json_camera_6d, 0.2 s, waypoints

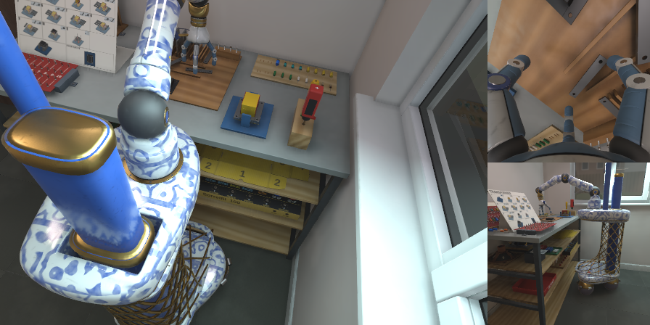R -187 -404 1199, -11 77 63, 2 -63 78, 126, tips 0 -71 147, 61 36 146, -61 36 147. Base. Camera 1628, 10 -62 -78
{"arm": {"position": [-0.187, -0.404, 1.199], "rotation": [-0.993, -0.101, -0.057, 0.020, -0.632, 0.775], "gripper": 0.126, "thumb": [0.000, -0.071, 0.147], "index": [0.061, 0.036, 0.146], "middle": [-0.061, 0.036, 0.147]}, "base": [0.000, 0.000, 0.000]}

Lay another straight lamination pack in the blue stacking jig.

{"arm": {"position": [-0.187, -0.399, 1.205], "rotation": [-0.993, -0.101, -0.057, 0.020, -0.632, 0.775], "gripper": 0.126, "thumb": [0.000, -0.072, 0.147], "index": [0.062, 0.036, 0.147], "middle": [-0.061, 0.036, 0.147]}, "base": [0.000, 0.000, 0.000]}
